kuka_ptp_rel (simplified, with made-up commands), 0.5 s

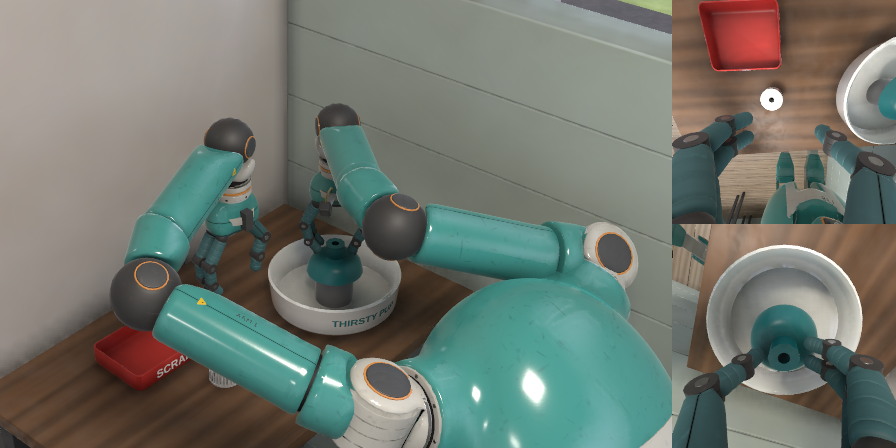R joints 159 -25 128 95 73 89 112, 523 -115 125, 0 -1 -100, 82 57 -1, 44, tips 0 -31 145, 12 30 146, -12 30 146. L joints 130 62 -73 97 -70 101 -24, 499 128 193, 0 0 -100, 0 -100 0, 68, tips 0 43 146, 12 -42 147, -12 -42 147. Torso joints 366. Camera -625 1011 1228, 60 -58 -55, -69 -72 2

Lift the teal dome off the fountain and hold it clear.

R: PTP_REL {A1 0.09, A2 0.07, A3 0.11, A4 -0.08, A5 -0.17, A6 -0.02, A7 6.09}
R: GRIP(10.6)
R: SET_thumb({thumb_x 0.0, thumb_y 13.5, thumb_z 0.2})
R: SET_index({index_x 0.0, index_y -11.8, index_z -0.3})
R: SET_middle({middle_x 0.0, middle_y -10.6, middle_z 0.1})
L: GRIP(68.3)
